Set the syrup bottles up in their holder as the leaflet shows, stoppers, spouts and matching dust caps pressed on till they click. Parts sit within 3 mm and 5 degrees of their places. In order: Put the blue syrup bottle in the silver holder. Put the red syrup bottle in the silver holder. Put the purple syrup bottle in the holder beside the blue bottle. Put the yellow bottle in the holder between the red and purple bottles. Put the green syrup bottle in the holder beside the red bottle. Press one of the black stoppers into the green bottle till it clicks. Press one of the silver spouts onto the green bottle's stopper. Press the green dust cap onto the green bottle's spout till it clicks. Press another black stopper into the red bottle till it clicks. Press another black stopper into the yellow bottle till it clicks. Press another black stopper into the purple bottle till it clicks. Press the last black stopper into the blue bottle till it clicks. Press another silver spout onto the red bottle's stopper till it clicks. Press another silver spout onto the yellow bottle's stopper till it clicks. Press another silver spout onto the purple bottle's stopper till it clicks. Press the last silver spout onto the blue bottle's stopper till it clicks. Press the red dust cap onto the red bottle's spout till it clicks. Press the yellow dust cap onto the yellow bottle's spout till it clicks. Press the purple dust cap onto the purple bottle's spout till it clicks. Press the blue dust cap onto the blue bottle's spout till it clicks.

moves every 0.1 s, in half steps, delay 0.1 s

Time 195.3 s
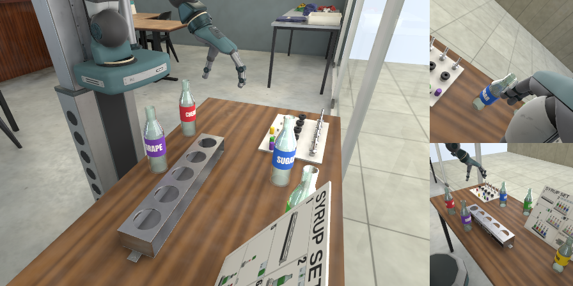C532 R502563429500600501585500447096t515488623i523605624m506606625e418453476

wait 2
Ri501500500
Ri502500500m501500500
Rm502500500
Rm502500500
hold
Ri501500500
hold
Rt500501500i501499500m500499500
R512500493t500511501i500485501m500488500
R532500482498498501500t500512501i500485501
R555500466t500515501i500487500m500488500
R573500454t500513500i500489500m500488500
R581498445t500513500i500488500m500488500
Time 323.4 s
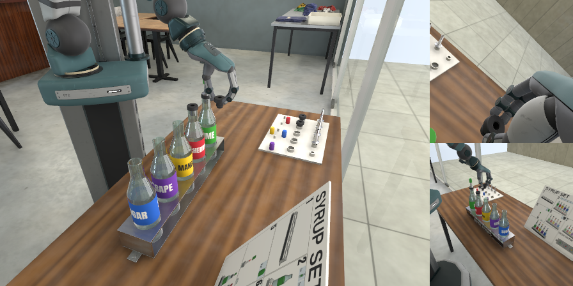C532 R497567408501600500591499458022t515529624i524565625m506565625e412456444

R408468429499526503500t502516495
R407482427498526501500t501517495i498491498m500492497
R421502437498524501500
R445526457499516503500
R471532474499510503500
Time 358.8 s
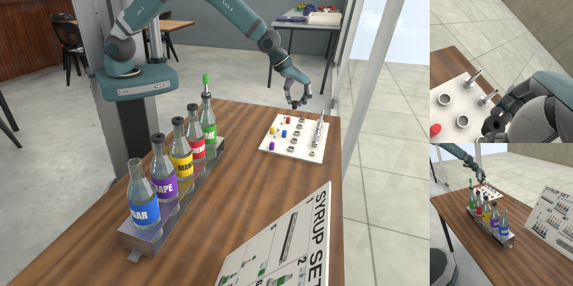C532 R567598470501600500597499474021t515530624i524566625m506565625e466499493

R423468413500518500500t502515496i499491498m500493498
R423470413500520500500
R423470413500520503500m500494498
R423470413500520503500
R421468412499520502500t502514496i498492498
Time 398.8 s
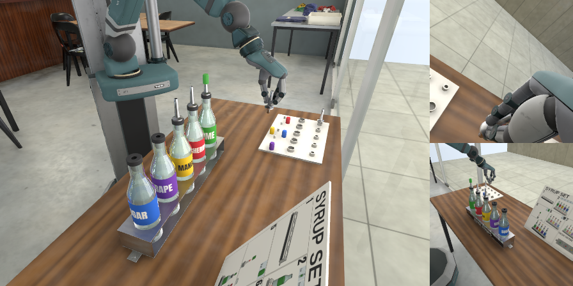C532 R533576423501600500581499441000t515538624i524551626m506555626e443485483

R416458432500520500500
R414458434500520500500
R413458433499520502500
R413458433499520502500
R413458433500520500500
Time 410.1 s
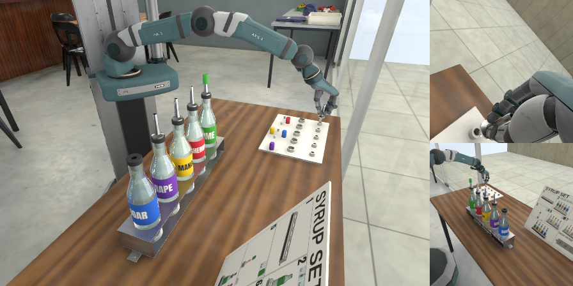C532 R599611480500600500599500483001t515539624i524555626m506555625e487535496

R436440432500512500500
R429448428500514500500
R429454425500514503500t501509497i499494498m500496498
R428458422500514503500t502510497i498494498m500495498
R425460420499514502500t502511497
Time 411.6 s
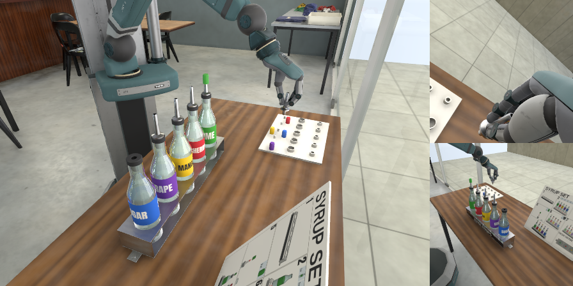C532 R545577423500600500584500445000t515540625i524555626m507555625e451491481

R424462418500518500500t501510496
R424462421499518502500t501509497
R424464418500518500500t501508497i499494498
R424462418500520500500t501507498m499496498
R422464420500520500500i499495498
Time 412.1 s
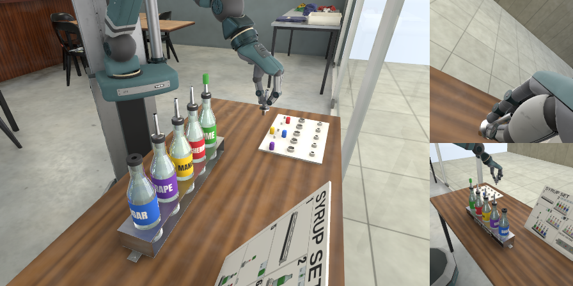C532 R526568403500600500573500432000t515539624i525555626m507555625e442487477

R421466422499518502500
R418468422499518502500
R416472422500520500500
R414474424500520500500
R410480426500520500500t501509497
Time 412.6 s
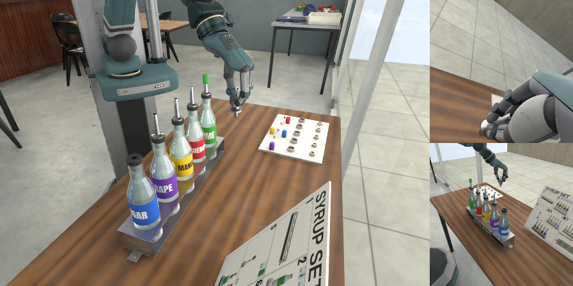C532 R506559384500600500560500420000t515539624i525554625m506554625e434486473

R409484428500520500500t501510496i498494498m500496498
R405490430500520500500t501509497i498495499
R403494433499518502500t501507498m500497499
R402498437499518502500t501508498
R401504439500520500500t501509497i498494498m500496499
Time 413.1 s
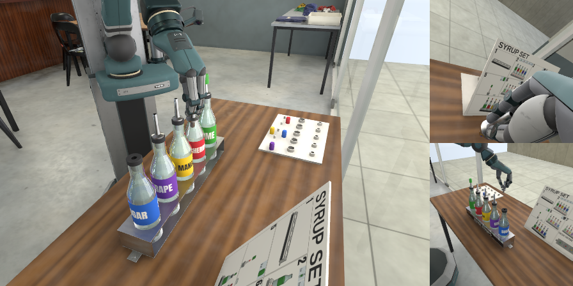C532 R483556366500600500545500411000t515540624i524555626m506554625e428486468

R400510441500520500500t501510496i498494497m500496498
R404514444500518500500t501508497m500497498
R423518456500514500500t501509497m500496498
R444518468500510500500t502510497
R469512482t501509497
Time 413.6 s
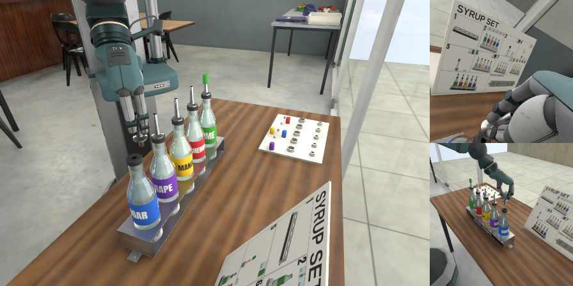C532 R461560353500600501531500405000t515540624i524555626m506554625e422488462

Rt501507498i499495499m500498499
R496500499
hold
R498500499500500500500
R498506499
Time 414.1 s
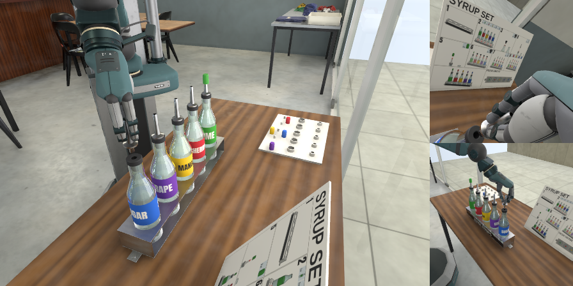C532 R458561352500600500529500404000t515540624i524555626m506554625e421489461

R498512499
R498516499
R500516500
R500518503
R500518503
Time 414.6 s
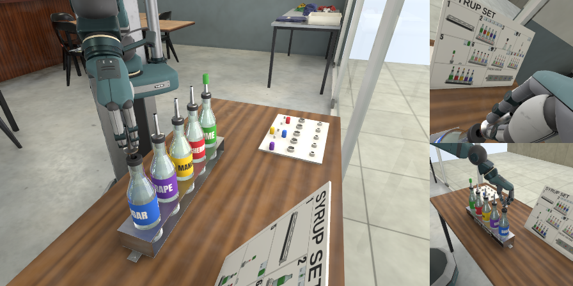C532 R458564351500600500529500404000t515540624i524555626m506554625e421490460

R498516503500500500500
Rt501508497i498494498m500497499
R500514500t501509497
Rt501510497m500497499
R500512500i498494497
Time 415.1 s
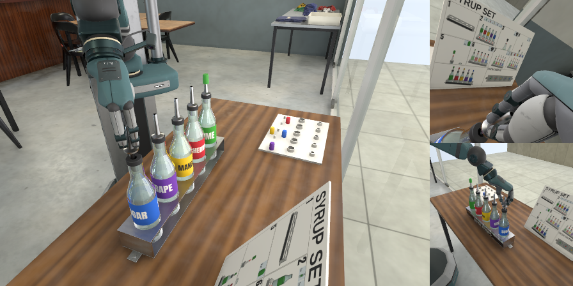C532 R458565352500600499529499404000t515540624i524555626m505553624e421490460

R500502500
R500492500
R501482498
R501476498t501507497
R502482501t501506498i499494498m501498499
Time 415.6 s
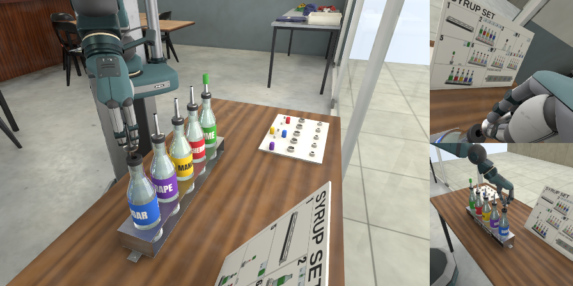C532 R458562352500600500529500404000t515541624i524556626m505554625e421489460

hold
hold
hold
R500508500
R499514502
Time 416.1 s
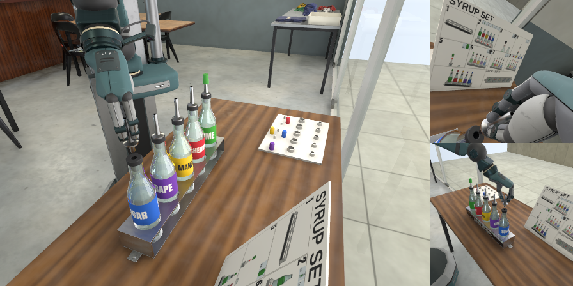C532 R458561352500600500529500404000t515540624i525555626m506554625e421489461

R499518502
R499516502
R499518502
R499518502
R500512500
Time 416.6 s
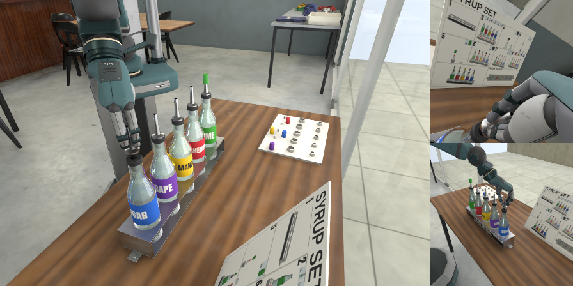C532 R458565352500600500529500404000t515540624i525555626m506554625e421489460

hold
hold
hold
R499508502
R500516503
R500524503
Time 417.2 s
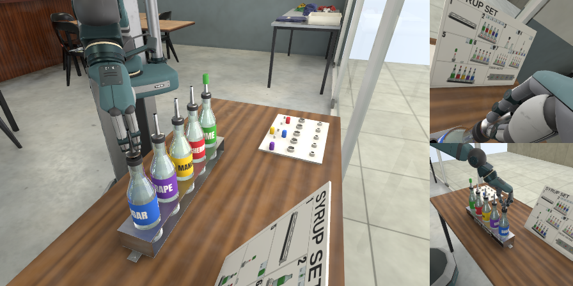C532 R458567352500600500529500404000t515540624i525555626m506554625e421490460

R500526500
R500532500
R500538500t501508497i498494498m500497499
R500534500t501509497
Rt501510497
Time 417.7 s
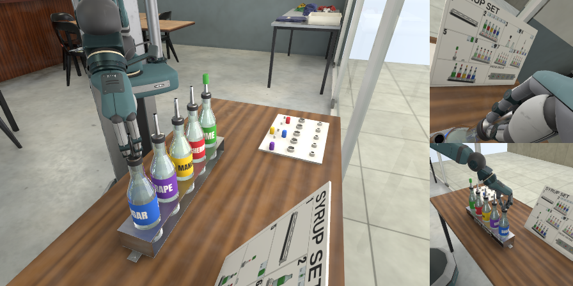C532 R458570352500600498529498404000t515540624i525555625m506552623e421490459

hold
hold
R500524503t501508497i498496498m500500501
R500516503t501500499i500503500m500506502
R499506502t501490500i500510500m500514502
R500494500t500486500i500512500m501516502
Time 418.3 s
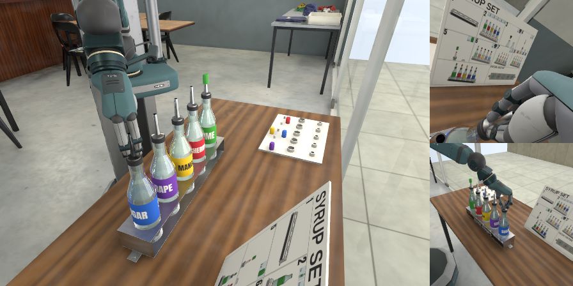C532 R458570352500600499529499404000t515539624i525556625m506553623e421490459

R500470500t500486501i500512500m501516502
R500442500t500493500i499508499m501512501
R500412503i498503500m500505500
R507398508500498500500i499500500m500499500
R521402525500494500500i499498500
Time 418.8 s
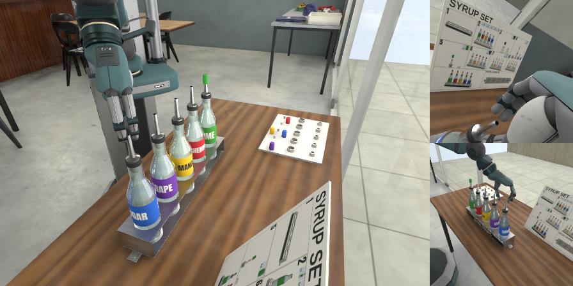C532 R458556353500600500530500404030t515526624i524570625m507571625e421488462

R537418545500492500500i500498500m500497500
R553450567500488500500
R566484579502484501500
R574510585502482501500
R574526585502482501500
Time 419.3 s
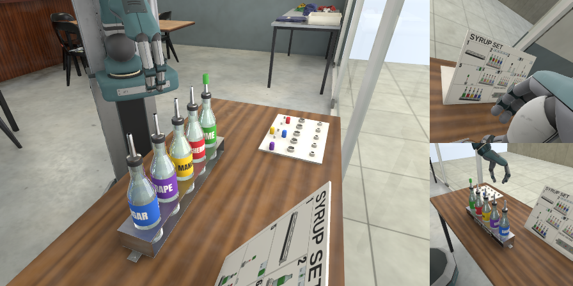C532 R470543367500600500540500408028t515526624i524568625m507568625e421482473

R571538582500482500500
R571544582500482500500
R569546581501482498500
R569546581501482498500
R571546582500480500500
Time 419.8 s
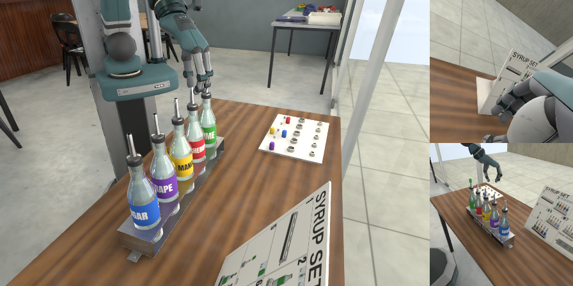C532 R488553388500600499554500416028t515526624i524568625m507568625e423478482

R571544582502480501500
R571544582502480501500
R571544582501480498500
R571546582501480498500
R571546582500480500500
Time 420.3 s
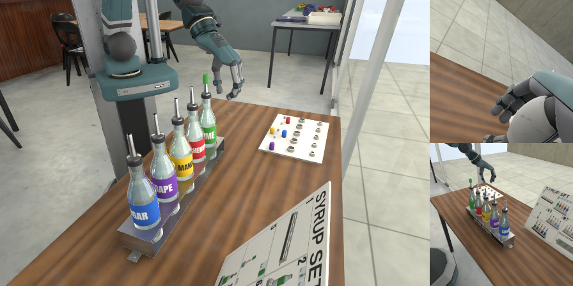C532 R505564409500600500568500427028t515526624i524568625m507568625e426478487

R571546582500478500500
R570546584500478500500
R570546584501480498500
R570546584501480498500
R570546584501480498500
